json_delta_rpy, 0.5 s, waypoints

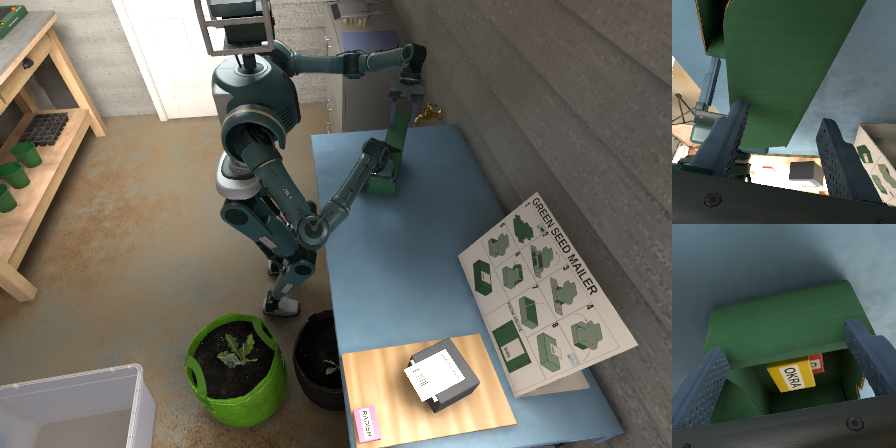R 416 -147 79, 10 40 -91, -97 24 -1, 90. L 501 -38 230, -14 -52 -85, 96 -26 0, 53. Base. Camera 273 -1117 975, 1 65 -76, 100 -1 0

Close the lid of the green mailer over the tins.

{"right": {"position": {"x": 0.1, "y": 0.0, "z": -11.6}, "rotation": {"roll": -0.3, "pitch": 0.2, "yaw": 0.0}}, "left": {"position": {"x": -24.6, "y": 5.7, "z": -19.8}, "rotation": {"roll": 5.0, "pitch": -1.7, "yaw": -0.1}}, "base": {"forward": 0.0, "left": 0.1, "turn_left": 0.0}}
